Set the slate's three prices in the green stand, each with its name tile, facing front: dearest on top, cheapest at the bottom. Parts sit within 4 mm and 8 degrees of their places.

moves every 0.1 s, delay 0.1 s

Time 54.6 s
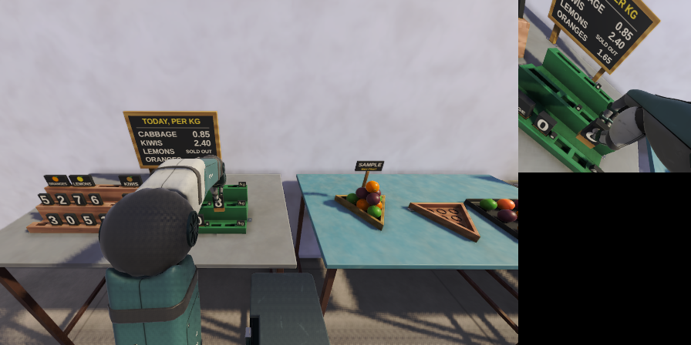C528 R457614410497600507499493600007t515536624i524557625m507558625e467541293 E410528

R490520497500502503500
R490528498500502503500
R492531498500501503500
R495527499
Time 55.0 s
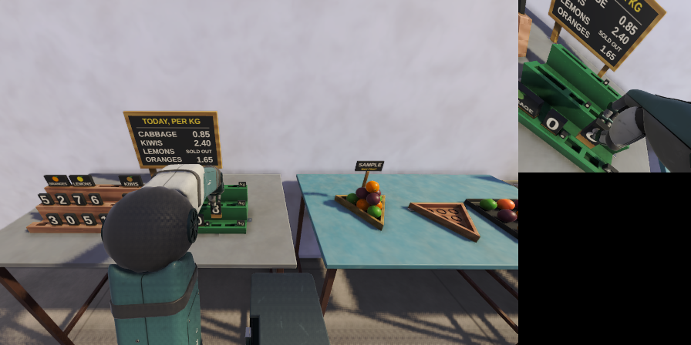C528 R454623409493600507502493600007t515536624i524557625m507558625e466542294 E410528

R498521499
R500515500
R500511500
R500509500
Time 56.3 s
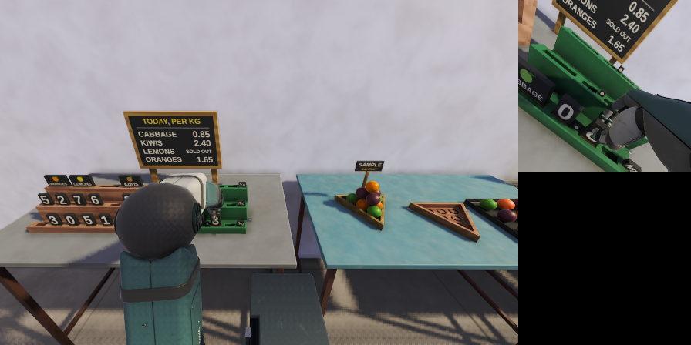C528 R452636409492599507502493600007t516536624i524557625m507558625e465544300 E410528

R500499500t500496500i500504500m500504500
R500496499t500490500i501511500m500511500
R500492500t500489499i500512499m500511500
R500485500t500492500i500508500
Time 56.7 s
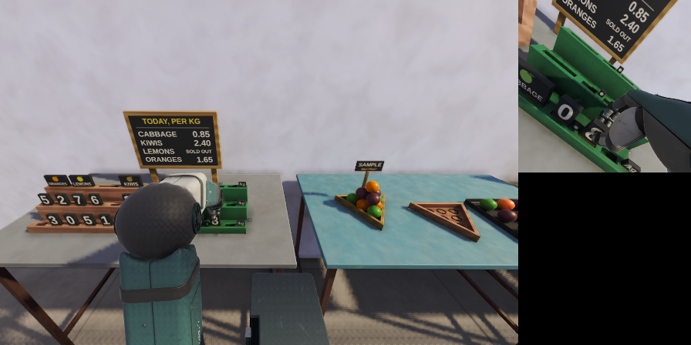C528 R452635409492599507502493600017t515531625i524562626m507563625e465543299 E410528

R501478500t500497500m500503500
R506476499501500499500
R512479499502500498500
R518485499502499496500
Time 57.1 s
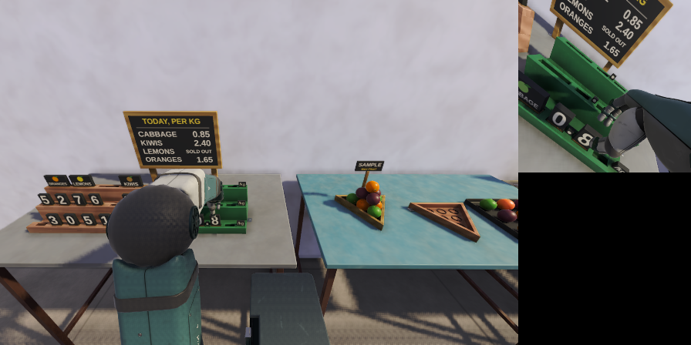C528 R453627409493599508502492600032t515523624i524570626m507570625e466542296 E410528

R523491499501499495500
R521495499501500496500
R515498499501500497500
R509500499
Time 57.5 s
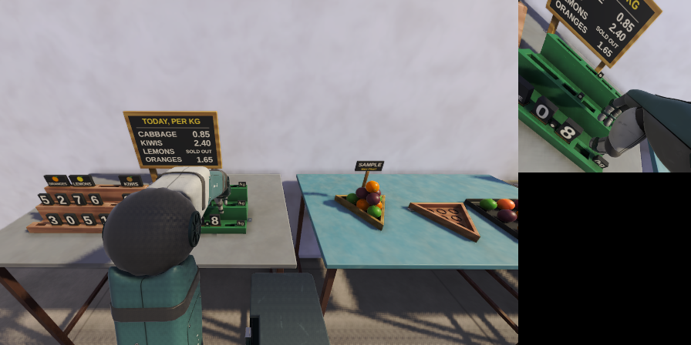C528 R462623409498599510500490599032t515523624i524570626m507570625e467541293 E410528

hold
hold
hold
B502500500
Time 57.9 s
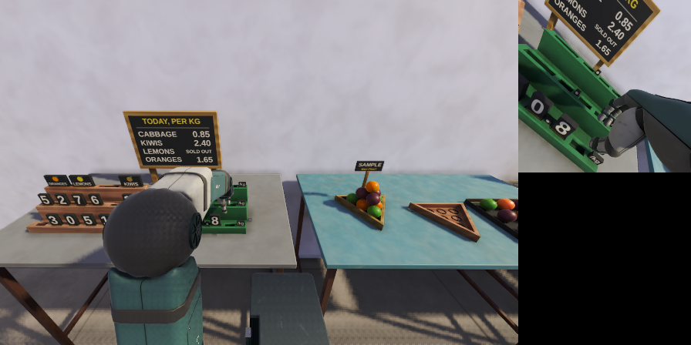C528 R464623408500599511500489599032t515523624i524570626m507570625e468541292 E410528

B507500500
B514500500
B522500500
B529500500
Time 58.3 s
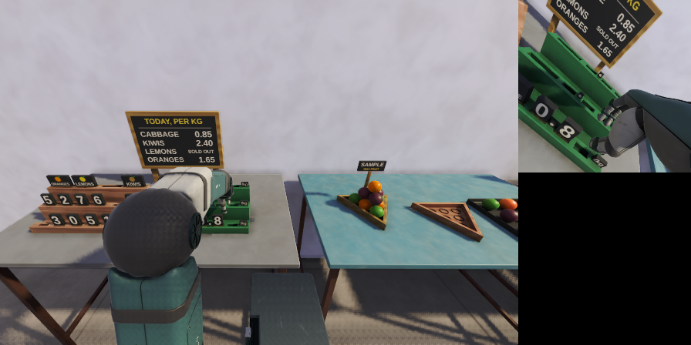C528 R464623408500599511500489599032t515523624i524570626m507570625e469541292 E410528

B536500500
B542500500
B548500500
B554500500
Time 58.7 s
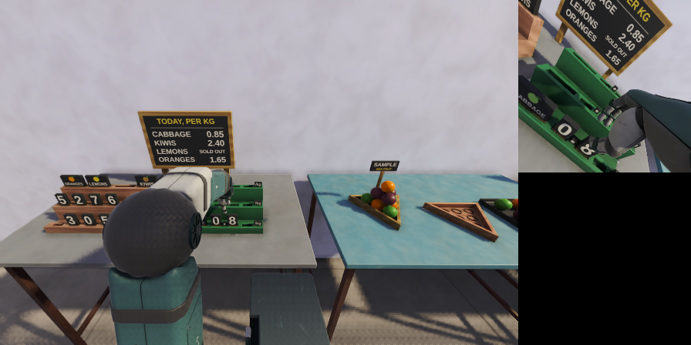C528 R464623408500599511500489599032t515523624i524570626m507570625e470541292 E410528

B559500500
B562500500
B565500500
B568500500
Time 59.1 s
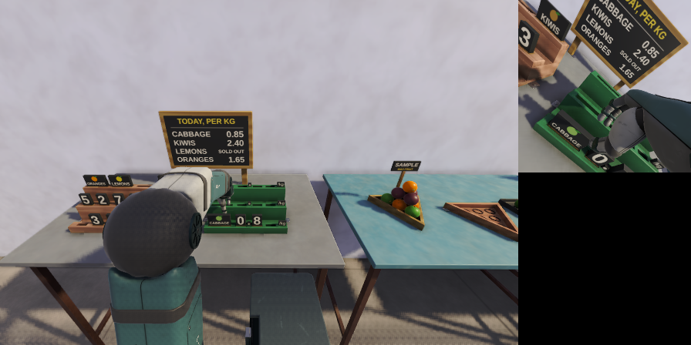C528 R464623408500599511500489599032t515523624i524570626m507570625e471541292 E410528

B570500500
B571500500
B571500500
B570500500
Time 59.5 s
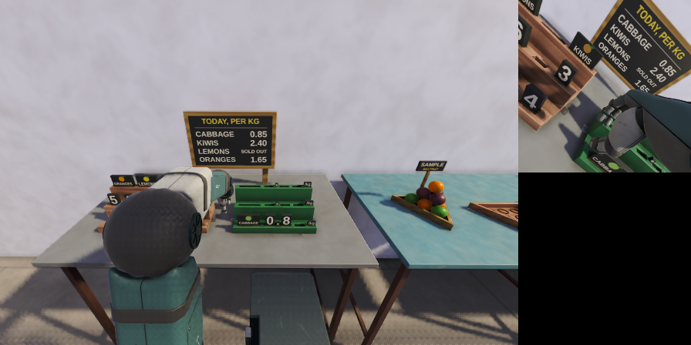C528 R464623408500599511500489599032t515523624i524570626m507570625e472541292 E410528

B569500500
B567500500
B563500500
B559500500
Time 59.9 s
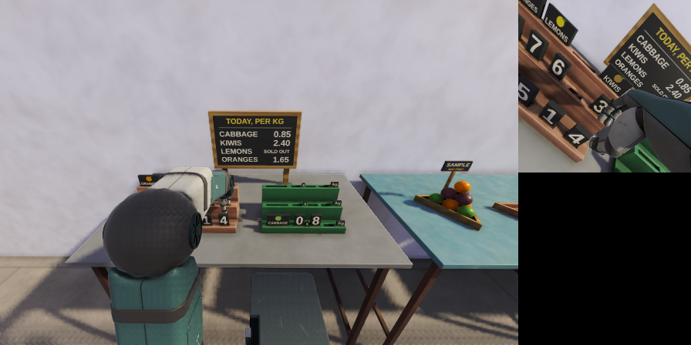C528 R464623408500599511500489599032t515523624i524570626m507570625e472541292 E410528

B555500500
B550500500
B544500500
B537500500
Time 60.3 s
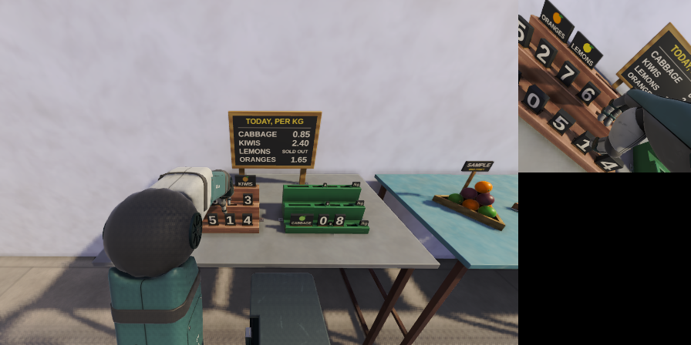C528 R464623408500599511500489599032t515523624i524570626m507570625e471541292 E410528

B531500500
B524500500
B517500500
B509500500
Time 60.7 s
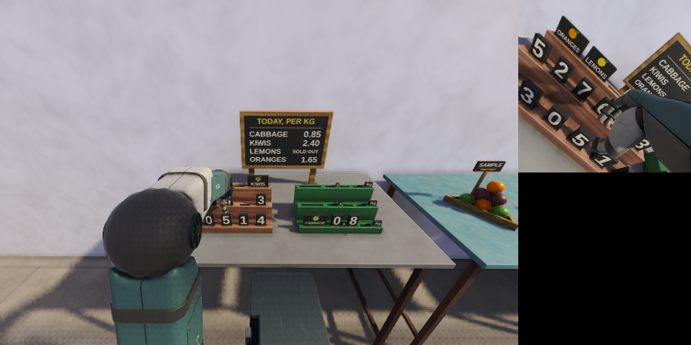C528 R464623408500599511500489599032t515523624i524570626m507570625e469541292 E410528

hold
hold
R502513502t500506500i500494500m500496501
R503526503500500499500
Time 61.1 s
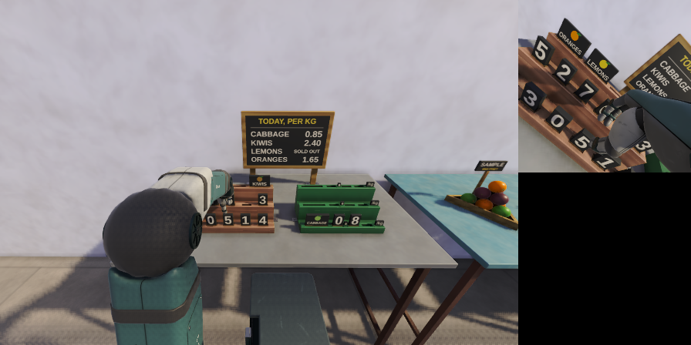C528 R464623409500599511500489599032t515523624i524570626m507570625e468541292 E410528

R503529504t500506500i500494500m500495500
R502524503t500505500i500494500m500494500
R500517502t500504500i500494500m500494500
R500510501t500504500i500493500m500494500
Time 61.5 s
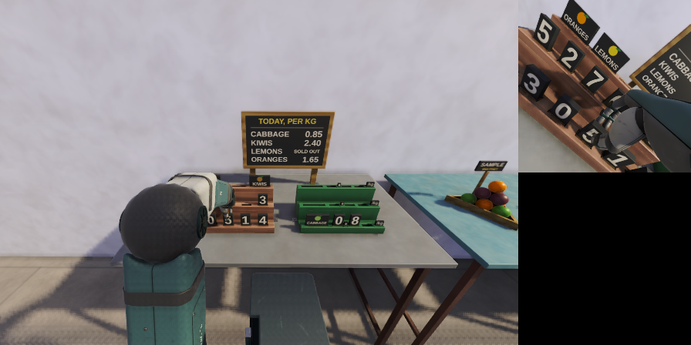C528 R465635410501599510500490599017t515531625i524562626m507564626e468543298 E410528

R500504500t500505500i500493500m500494500
Rt500505500i500493500m500494500
R500500500t500500499i499498499m500494499
Rt500504499i499495499m500498499
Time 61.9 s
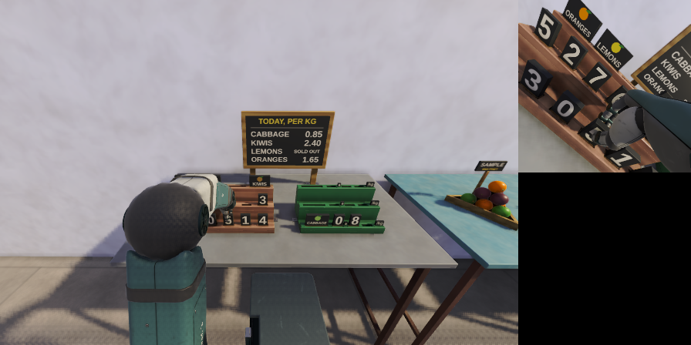C528 R465636410501599511500489599009t515533625i525556627m507557626e468543299 E410528

Rt501511497i498494498m499497498
Rt501518495i498492497m499495497
Rt501519494i498491496m499494497
Ri498489496m499492497
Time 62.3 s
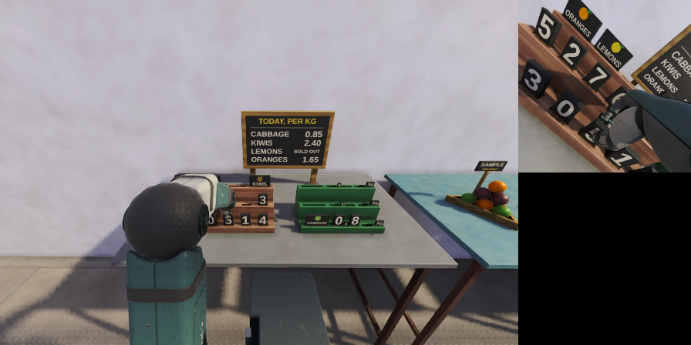C528 R465636410501599511500489599007t515534625i524556626m506557625e468543299 E410528

hold
hold
R500490500
R500480500
R500473500499500500500
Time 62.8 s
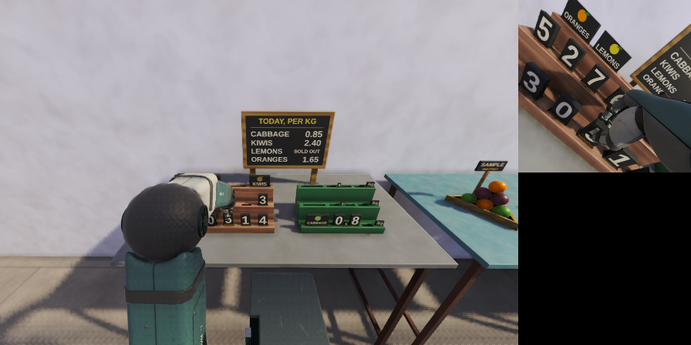C528 R465634410501599511500489599006t515534625i525555626m506556626e468543299 E410528

R500470500
R500467500498500500500
R500468499498500500500
R500474499
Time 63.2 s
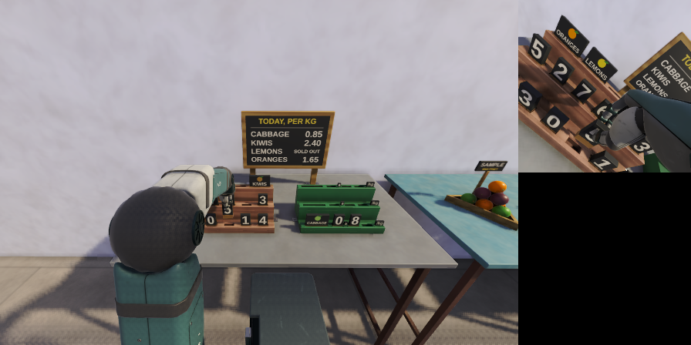C528 R465620410501600508500492600006t515534625i525555626m506556626e468542294 E410528

R500482499499500500500
R500491499
hold
hold
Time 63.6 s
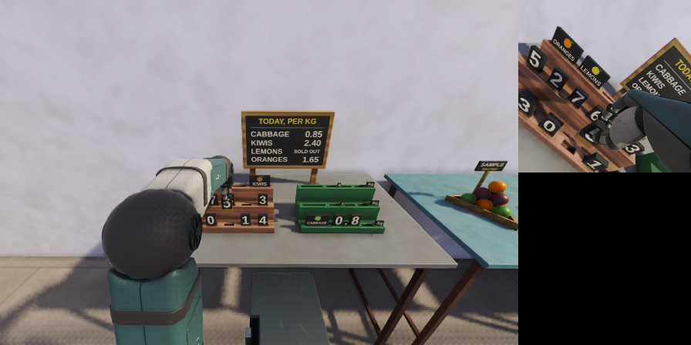C528 R465614410501600507500493600006t515534625i525555626m506556626e468541292 E410528

hold
B499500500
B494500500
B486500500
B477500500
B470500500
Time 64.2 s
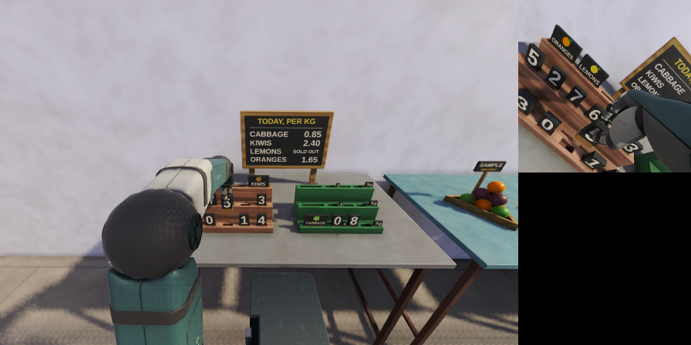C528 R466614410501600507500493600006t515534625i525555626m506556626e469541292 E410528

B463500499
B457500499
B451500499
B446500499
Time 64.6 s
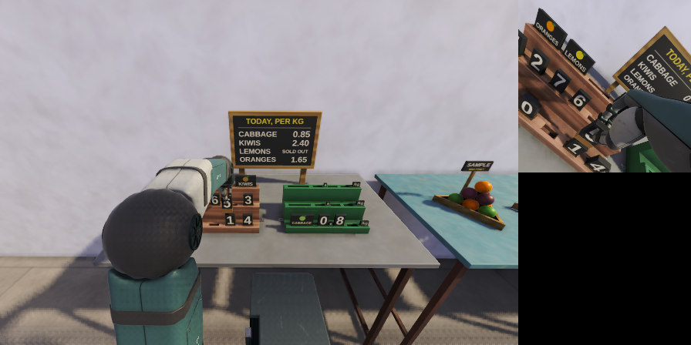C528 R466614410501600507500493600006t515534625i525555626m506556626e468541292 E410528

B441500499
Rt503518494 B437500500
B434500500
B431500499
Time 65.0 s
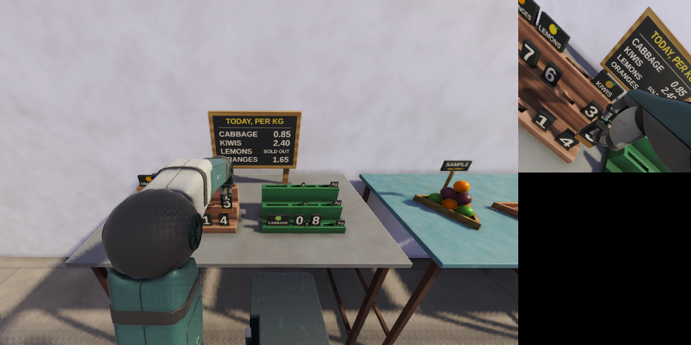C528 R466614410501600507500493600006t515534625i525555626m506556626e468541292 E410528

B429500499
B429500499
B430500499
B431500499
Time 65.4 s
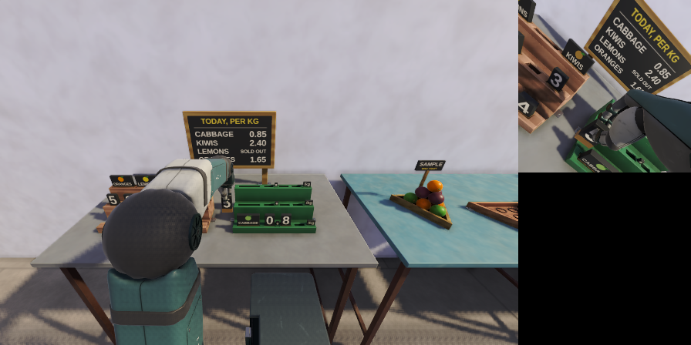C528 R465614410501600507500493600006t515534625i525555626m506556626e468541292 E410528

B432500499
B434500499
B438500499
B443500499
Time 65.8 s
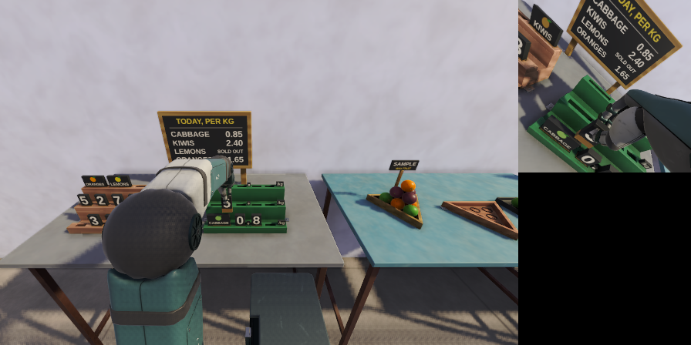C528 R465614410501600507500493600006t515534625i525555626m506556626e468541292 E410528

B448500499
B453500500
B459500500
B466500500
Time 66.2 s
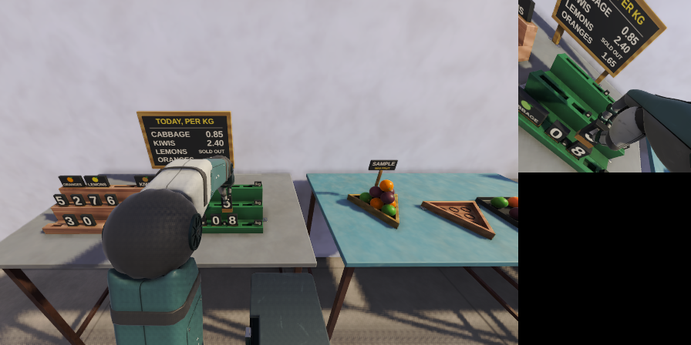C528 R465614410501600507500493600006t515534625i525555626m506556626e468541292 E410528

Ri496489496 B473500500
B480500500
B487500500
hold
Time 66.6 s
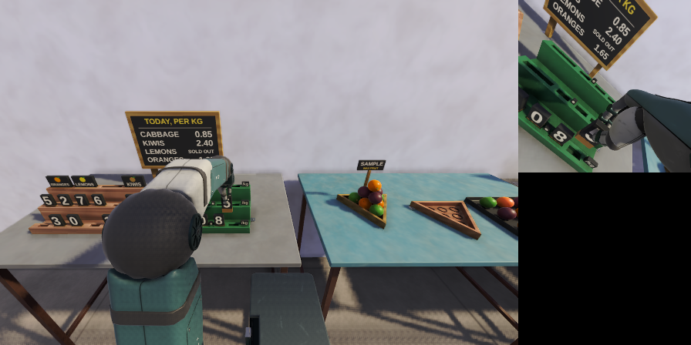C528 R465614410501600507500493600007t515534625i524555626m506556626e468541292 E410528

hold
hold
R503510501 B499500500
R506520502499500499500
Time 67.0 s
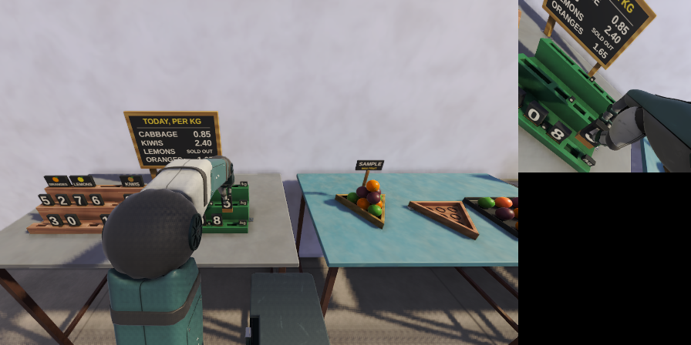C528 R465614410501600507500493600007t515534625i523555626m506556626e468541292 E410528

R506528502
R504531502
R502527501
R501522500
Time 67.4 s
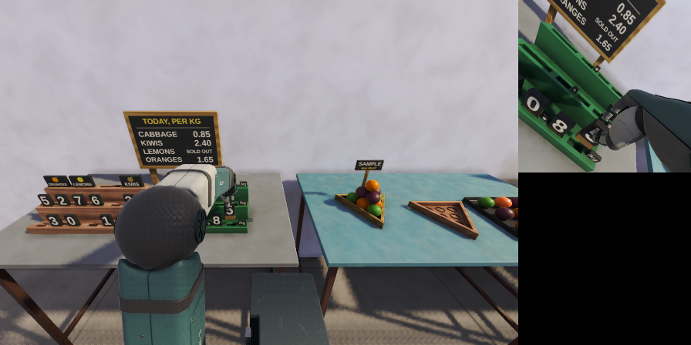C528 R468625410502600506500494600007t515534625i523555626m506556626e469542296 E410528

R500515500
R500511499
R500509500
R500509500
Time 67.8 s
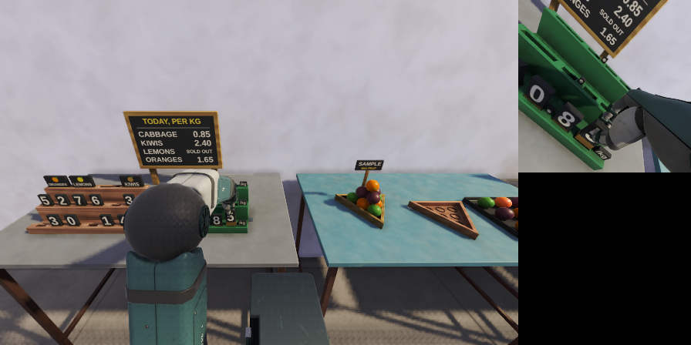C528 R468632410502600506500494600007t515534625i523555626m506556626e469543299 E410528

R500509500
R501509500
hold
hold
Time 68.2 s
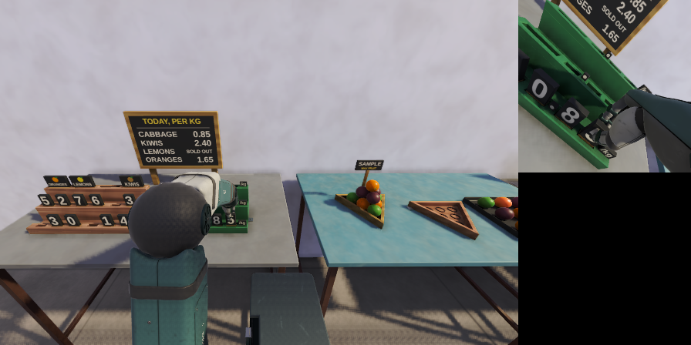C528 R468636411502600506500494600007t515534625i523555626m506556626e469544301 E410528

hold
Rt501514496i499492497m500495497
R500500500t500505499i500497499m500498499
Rt500499500i500501500m500501500
R500499500t500497500i500503500m500503500
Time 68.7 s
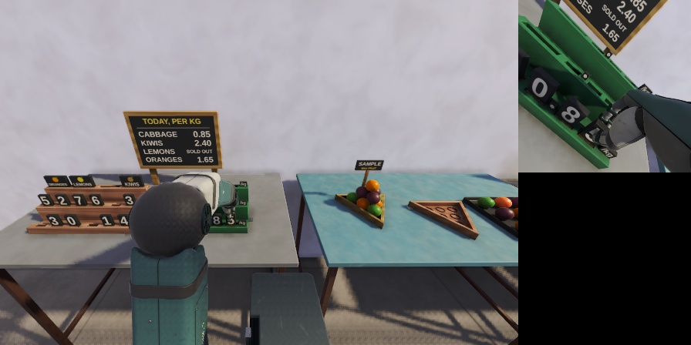C528 R468636411502600506500494600007t515534625i524555626m506556626e469544301 E410528

R500496500t500495500i499506500m500505500
R500492500t500487499i499517499m500514500
R500484500t500491499i499512499m500512500
R500477500t500495499i500508499
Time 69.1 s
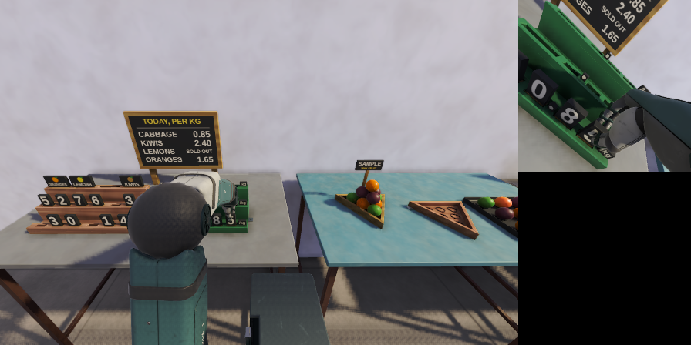C528 R468635411502600506500494600020t515528625i523563626m506562626e469544300 E410528

R500470501m501502500
R500465502501499500500t500501500i501500500
R499460506
R498456512501500500500
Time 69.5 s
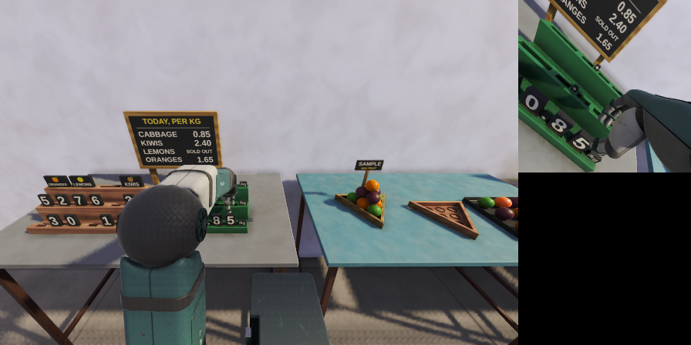C528 R468622411502600507500493600033t515523624i523570625m506570626e468542295 E410528

R497457520
R495462527501500501500
R494469534
R493477539502499501500
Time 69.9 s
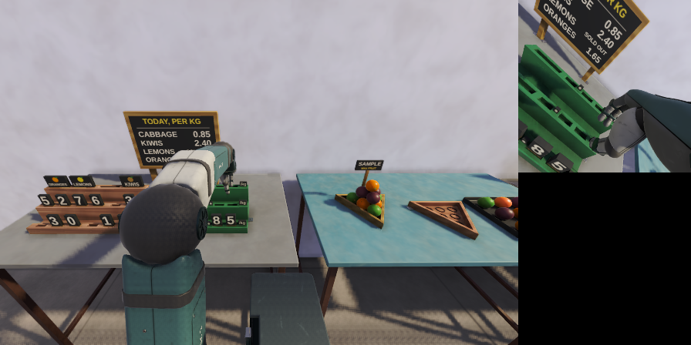C528 R466604419501600508500492600032t515523624i524570625m507570626e468543299 E410528

R493485540
R493491537
R495496529
R496499520502500501500
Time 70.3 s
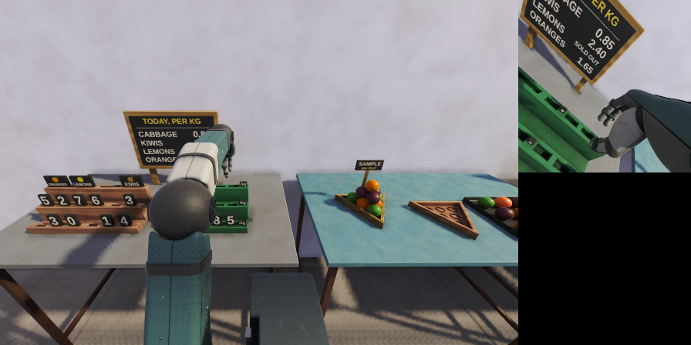C528 R463596436500600509499491600032t515523624i524570625m507570626e468551314 E410528

R498499510
R499499503501500500500
hold
hold
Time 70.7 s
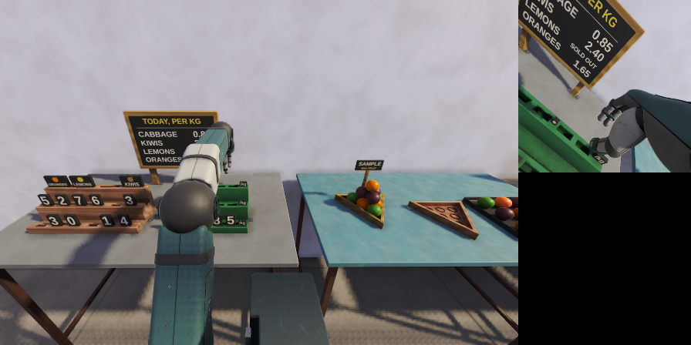C528 R462596442500599511499489599032t515523624i524570625m507570626e467554319 E410528

B502500500
B506500500
B512500500
B518500500
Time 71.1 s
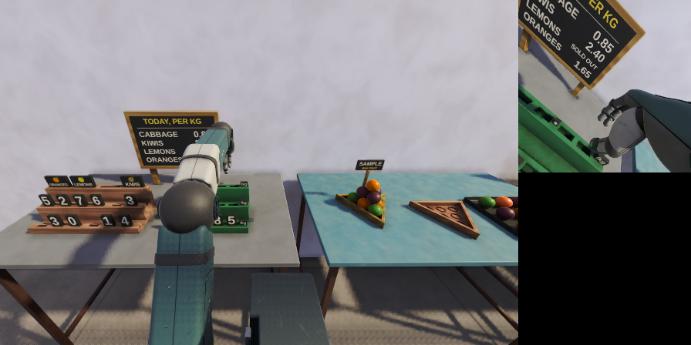C528 R462596442500599511499489599032t515523624i524570625m507570626e468554319 E410528

B524500500
B530500500
B535500501
B540500501
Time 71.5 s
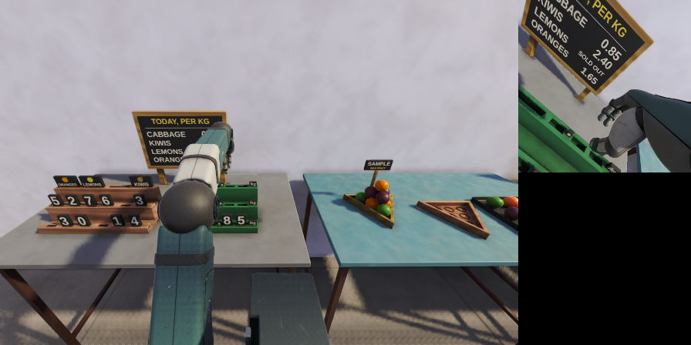C528 R462596441500599511499489599032t515523624i524570625m507570626e469554319 E410528

B545500501
B551500500
B555500500
B559500500
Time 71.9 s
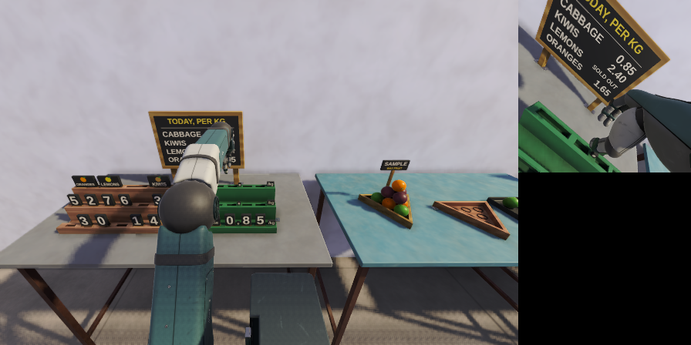C528 R462596441500599511499489599032t515523624i524570625m507570626e470554319 E410528

B562500501
B565500501
B567500501
B569500501
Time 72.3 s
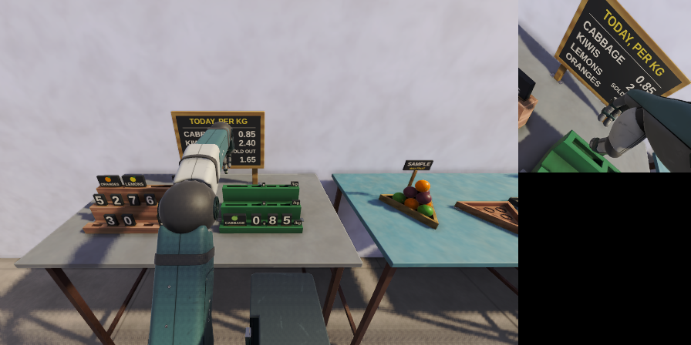C528 R462596441500599511499489599032t515523624i524570625m507570626e471554319 E410528

B571500501
B573500501
B573500500
B573500500
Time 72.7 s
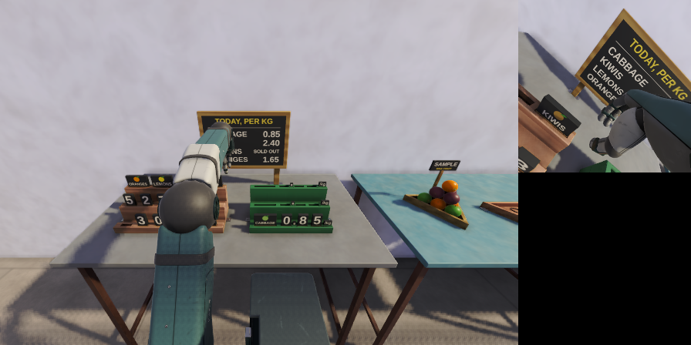C528 R462596441500599511499489599032t515523624i524570625m507570626e471554319 E410528

B572500501
B571500501
B569500501
B568500500
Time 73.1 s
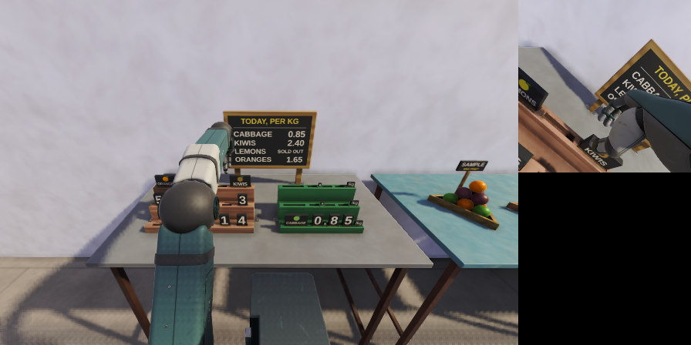C528 R462596441500599511499489599032t515523624i524570625m507570626e471554319 E410528

B565500500
B562500501
B558500501
B554500501
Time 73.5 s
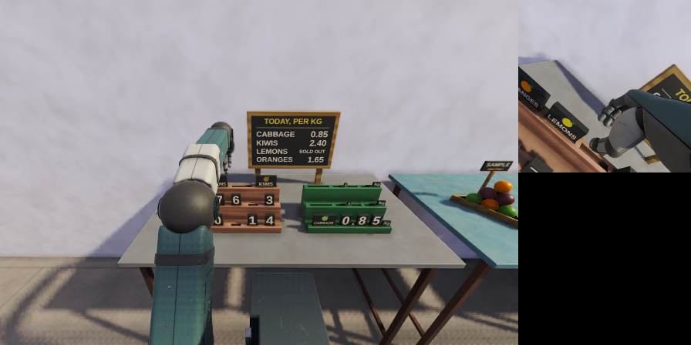C528 R462596441500599511499489599032t515523624i524570625m507570626e471554319 E410528

B550500500
B546500500
B541500500
B535500501
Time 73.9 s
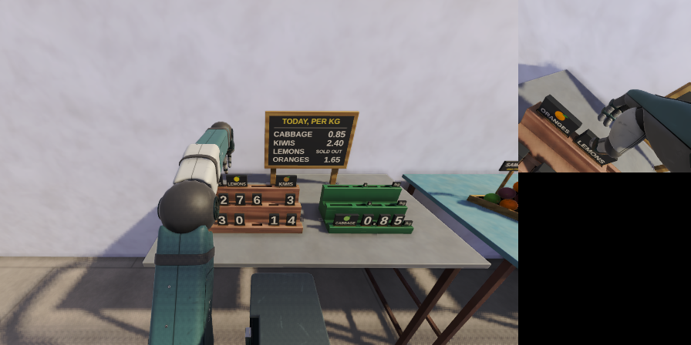C528 R462596441500599511499489599032t515523624i524570625m507570626e470554319 E410528

B529500501
B523500500
B518500500
B512500500
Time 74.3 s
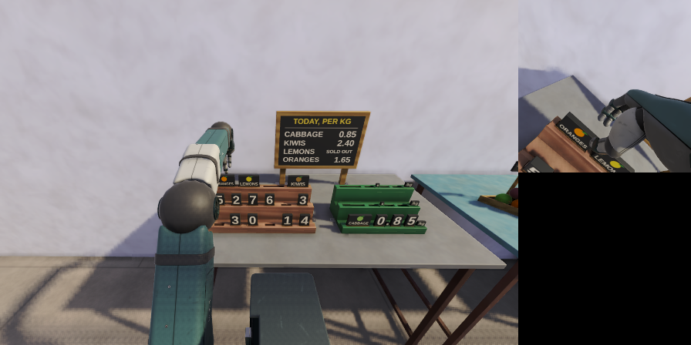C528 R462596442500599511499489599032t515523624i524570625m507570626e468554319 E410528

B506500500
hold
hold
hold
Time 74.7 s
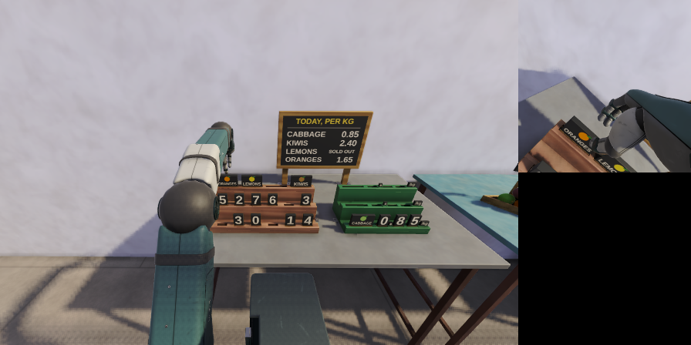C528 R462596441500599511499489599032t515523624i524570625m507570626e467554319 E410528

hold
R498513504500501501500t500505500i500495500m500494499
R497526507
R497528507i500494500m500494500
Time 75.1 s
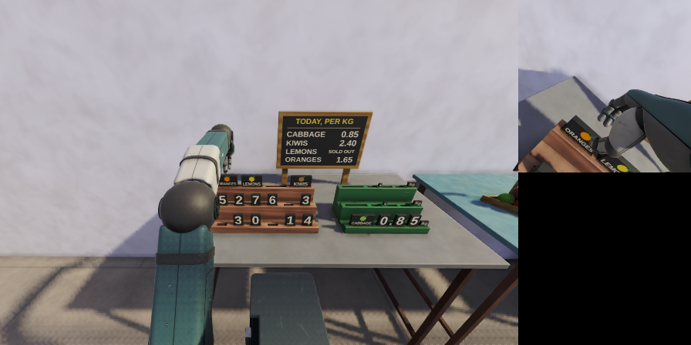C528 R462600443499599511500489599027t515525624i524568626m507567625e467555320 E410528

R498523504t500504500i500494500m500495500
R499517502t500504500i500494500m500495500
R500511502t500504500i500494500m500495500
R500504501t500504500i500494500m500495500
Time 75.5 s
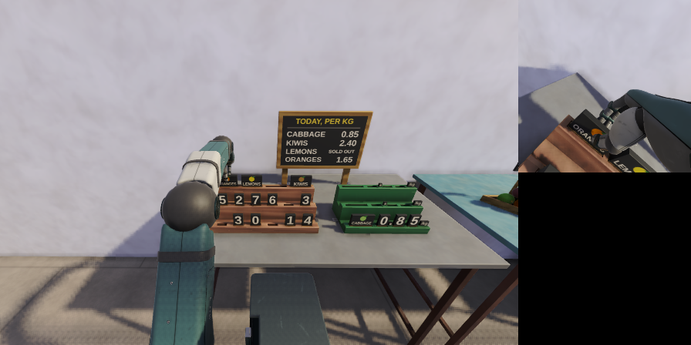C528 R461609444499599511500489599016t515530624i524561626m507561625e467556322 E410528

Rt500504500i500494500m500495500
R500500499t500504500i500494500m500495500
Rt500499500i500499499m500497500
Rt501506498i499496498m499498498
